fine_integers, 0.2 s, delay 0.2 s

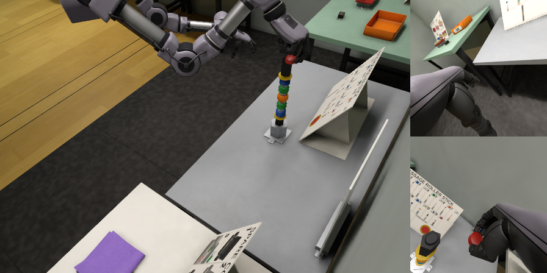R 585 -427 1162, 1 0 -100, 72 -70 1, 26, tips 15 24 124, 22 64 125, 5 65 125, -12 43 56, -28 40 51. L 613 171 807, 0 0 -100, -100 0 0, 96, tips 15 12 123, 26 -105 124, 5 -106 125, -16 -106 122, -40 -102 103. Base. Camera 194 -1187 1705, 8 68 -73, 97 -21 -8
58461,-42690,116191,28851,12229,112,2589,1516,2364,12397,2200,6419,12502,500,6487,12525,-1179,4295,5563,-2779,4036,5058,61267,17110,80731,-22213,22203,14,9600,1504,1197,12309,2592,-10542,12444,500,-10619,12530,-1612,-10633,12168,-3972,-10202,10318,0,0,0

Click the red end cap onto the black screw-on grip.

61203,-34993,116251,28476,13292,76,1094,1513,3338,12216,2199,6021,12425,500,5877,12315,-1170,4303,5564,-2758,4044,5052,61270,17107,80762,-22215,22210,2,9600,1500,1196,12309,2592,-10541,12444,500,-10617,12530,-1612,-10633,12168,-3972,-10201,10319,-3,1,-1
